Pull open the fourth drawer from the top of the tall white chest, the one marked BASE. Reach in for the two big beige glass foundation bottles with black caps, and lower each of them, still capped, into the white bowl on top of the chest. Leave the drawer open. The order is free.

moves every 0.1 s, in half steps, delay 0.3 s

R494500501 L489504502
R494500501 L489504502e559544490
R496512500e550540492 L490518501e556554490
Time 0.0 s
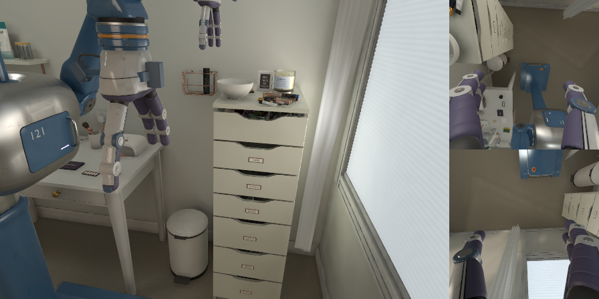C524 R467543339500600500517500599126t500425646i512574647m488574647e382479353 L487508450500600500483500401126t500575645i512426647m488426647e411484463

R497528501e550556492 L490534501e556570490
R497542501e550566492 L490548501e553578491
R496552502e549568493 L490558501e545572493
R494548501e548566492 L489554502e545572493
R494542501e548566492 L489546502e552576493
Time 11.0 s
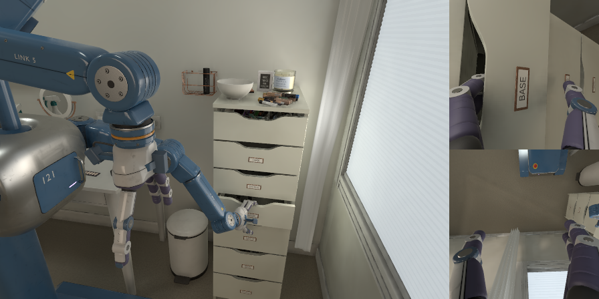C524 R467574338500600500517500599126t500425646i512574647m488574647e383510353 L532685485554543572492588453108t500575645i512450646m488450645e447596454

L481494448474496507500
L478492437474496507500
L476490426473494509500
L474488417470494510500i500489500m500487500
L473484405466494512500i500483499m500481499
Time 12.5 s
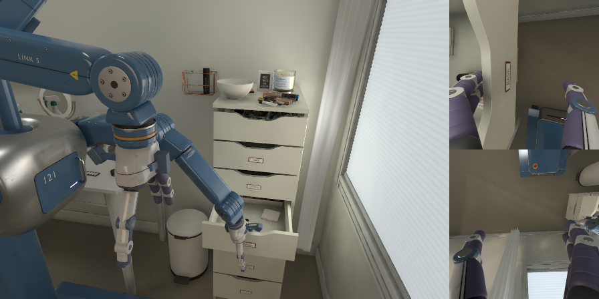C524 R467574339500600500517500599126t500425646i512574647m488574647e383510353 L520676428526594520483525405126t500575645i512432644m488432645e442569438

L485490467484500506500i500505501
L490490486i500504501m500502501
L493486503
L495474511
L497462512
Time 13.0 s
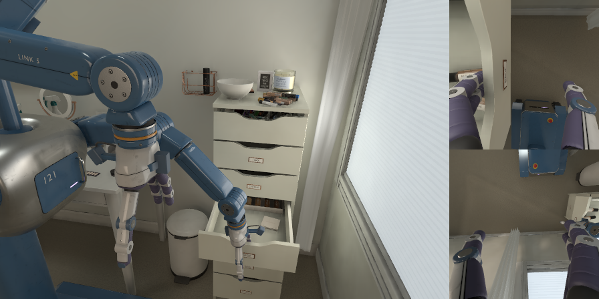C524 R467574339500600500517500599126t500425646i512574647m488574647e383510353 L517674416518598504482507402124t500575646i512434645m488434645e441567437

L495456511
L495458508
L496468507
L495480504
L493488503
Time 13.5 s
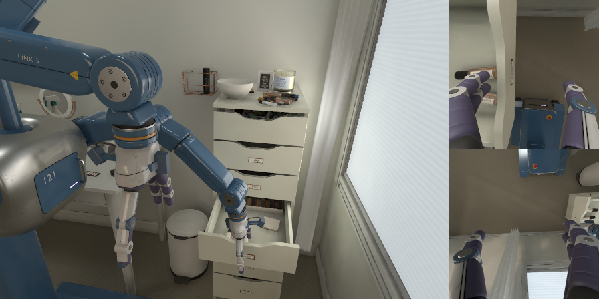C524 R467574339500600500517500599126t500425646i512574647m488574647e383510353 L518667419518598504482507402122t500575646i512436646m488435646e440562438

hold
hold
L496498500
hold
hold
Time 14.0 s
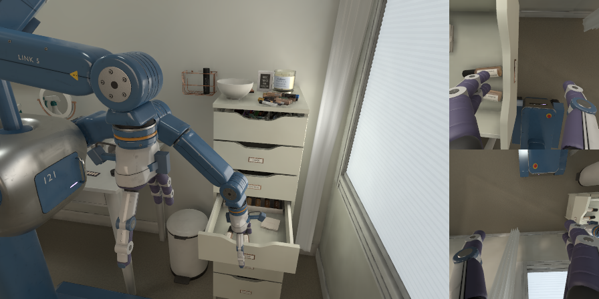C524 R467574339500600500517500599126t500425646i512574647m488574647e383510353 L518663419518598504482507402122t500575646i512436646m488435646e439559439

L491494506499508502500t500494500i500508501m500508501
L490492512501516503500t500488500i500514501m500514501
L487486520501526506500t500488500i500514501m500513501
L485484524503534507500t500489499i500512500m500512500
L485482528503538507500t500491500i500512500m500511500
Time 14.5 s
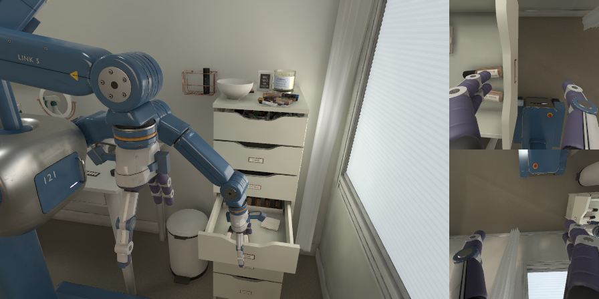C524 R467574339500600500517500599126t500425646i512574647m488574647e383510353 L518663420517598503479507402114t500571646i512440646m488439646e439559439

L485484528503538507500t500492500i500512500m500511500
L485482528502538508500t500491500i500512500m500512500
L482484529504538509500t500490500i500505500m500511500
L482484531502538508500t500489500i500505500m500505500
L482486531502538508500t500489500m500504500
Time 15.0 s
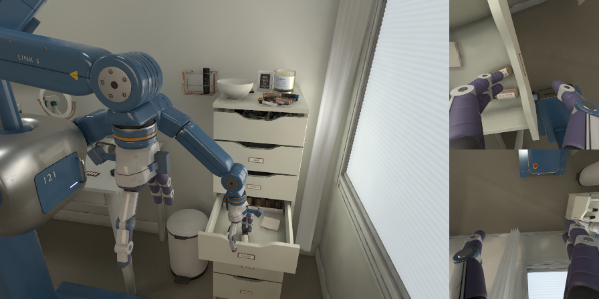C524 R467574339500600500517500599126t500425646i512574647m488574647e383510353 L515659427512599501448507415076t500554646i512462647m488460647e439553444

L482488531500538507500t500490500
L481492530500538507500t500498500m500501500
L481494533500540507500t500492499i500508499m500508499
L481498533500540507500t500495500i500501500m500501500
L480502532500538507500i500499500
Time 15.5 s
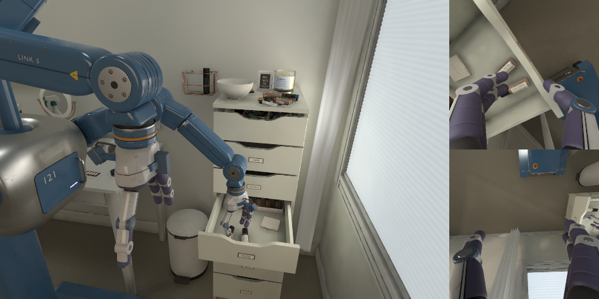C524 R467574339500600500517500599126t500425646i512574647m488574647e383510353 L512657434505600499424504435056t500540646i512466647m488466647e440550449

L481504530500538507500m500497500
L482508529500536507500
L480510528500536507500
L482510524498532506500
L484506521498526503500
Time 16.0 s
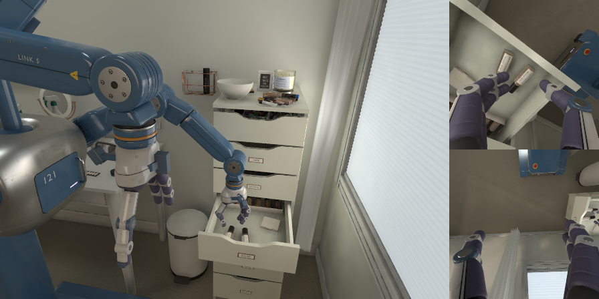C524 R467574339500600500517500599126t500425646i512574647m488574647e383510353 L508657443499600499406498465050t500535646i512468647m488468647e440549455

L486506515498520503500
L488502511501514503500
hold
L496498502500502500500
hold
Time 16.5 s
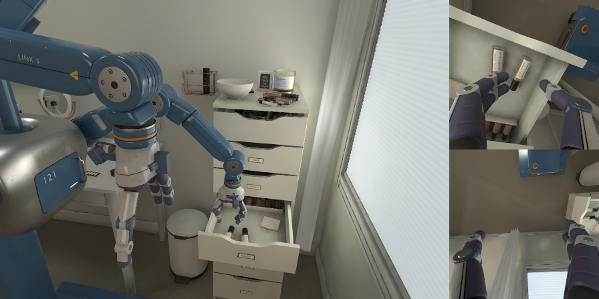C524 R467574339500600500517500599126t500425646i512574647m488574647e383510353 L505660448493600498401493490050t500535646i512467647m488467647e441550459

hold
L495510504500508500500
L497522505500516500500
L499538509501524498500
L500548512501530498500
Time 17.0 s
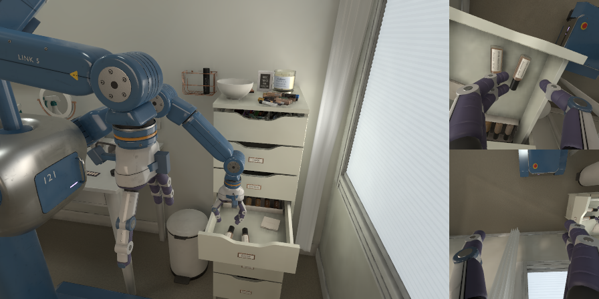C524 R467574339500600500517500599126t500425646i512574647m488574647e383510353 L505660448493600498401493491050t500535646i512467647m488467647e442550460

L500558512500532500500
L498564511502530501500
L495566508503520499500
L495562504501510498500
L494550501
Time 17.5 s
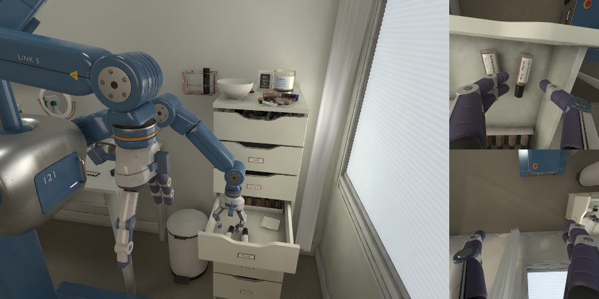C524 R467574339500600500517500599126t500425646i512574647m488574647e383510353 L505672450493600501401493515050t500535646i512467647m488467646e445558460

L494536501
L494518501
hold
L494498501
hold
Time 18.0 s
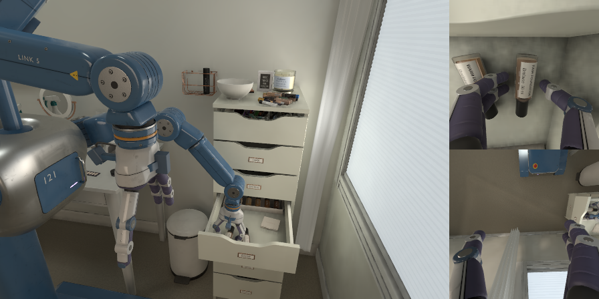C524 R467574339500600500517500599126t500425646i512574647m488574647e383510353 L505686451493600502403492522050t500535646i512467646m488467646e448569459

Lt500495499i500505500m500505500
hold
Lt500495500
Lt500496500i500505500m500505500
Lt500496500i500505500m500505500
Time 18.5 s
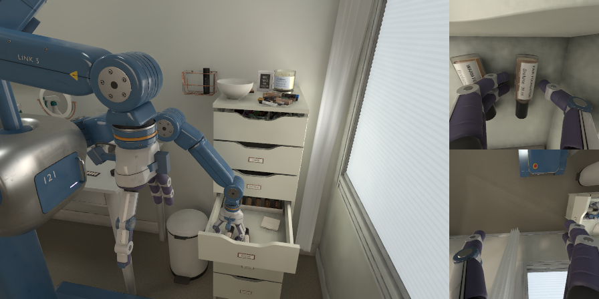C524 R467574339500600500517500599126t500425646i512574647m488574647e383510353 L505686451493600502403493522046t500532645i512469646m488469646e448570459

Lt500495500
Li500504500m500504500
Lt500496500i500504500m500504500
Lt500496500i500504500m500504500
Lt500501500i500504500m500499500
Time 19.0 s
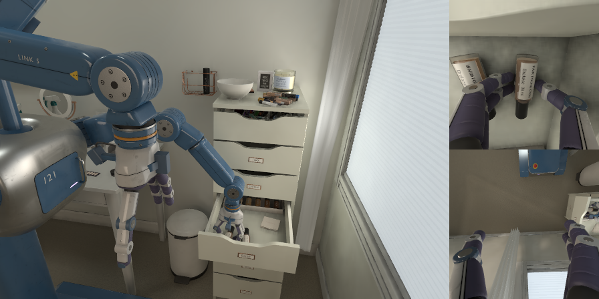C524 R467574339500600500517500599126t500425646i512574647m488574647e383510353 L505686451493600502403493522033t500525645i512476646m488476646e448570459

Lt500499500i500501500m500501500
Lt500491497i500505498m500507498
Lt500482494i500511496m500513496
Lt500478491i500516494m500517494
hold
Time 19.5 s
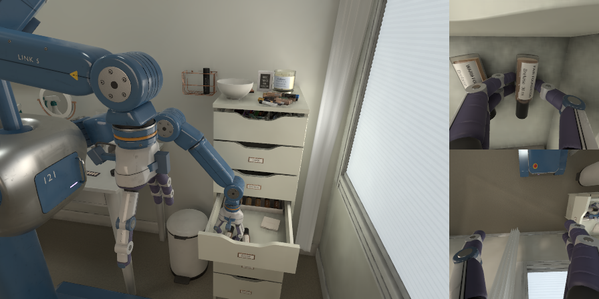C524 R467574339500600500517500599126t500425646i512574647m488574647e383510353 L505686451493600502403493522028t500523645i512479646m488478647e448570459

Li500516495
hold
hold
L494472501
L494446501
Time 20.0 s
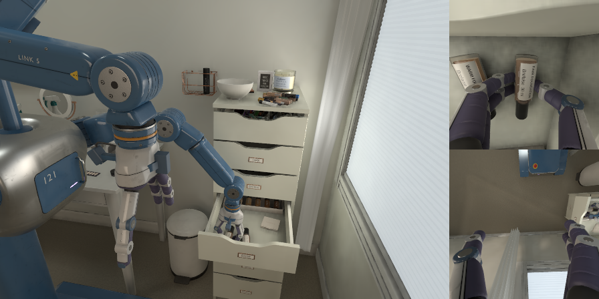C524 R467574339500600500517500599126t500425646i512574647m488574647e383510353 L505686451493600502403493522025t500521645i512480646m488479646e448570459

L497416501
L496398502501502498500
L498386503502504497500
L498384503504506498500
L498382506507510497500
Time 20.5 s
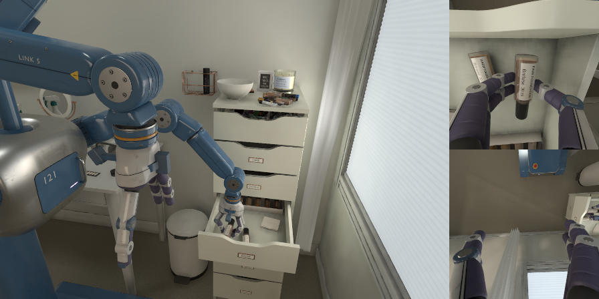C524 R467574339500600500517500599126t500425646i512574647m488574647e383510353 L505674451493600502403493522025t500521645i512480646m488479646e446562460

L497380508510512495500
L494382510511512493500
L493382512511510493500
L493382515511510493500
L494384517511512493500
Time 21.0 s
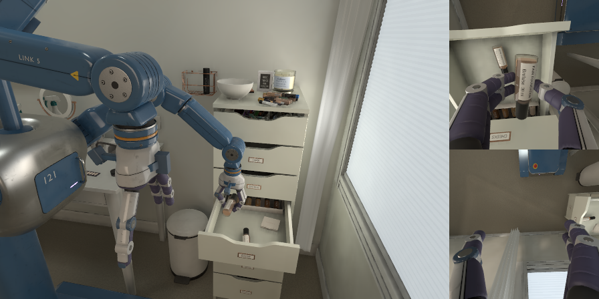C524 R467574339500600500517500599126t500425646i512574647m488574647e383510353 L506645453498600508404496529025t500521645i512480646m488479646e437542460

L494386520511512493500
L493384522511510493500
L493384522510510492500
L495384523510512492500
L496384526510512492500
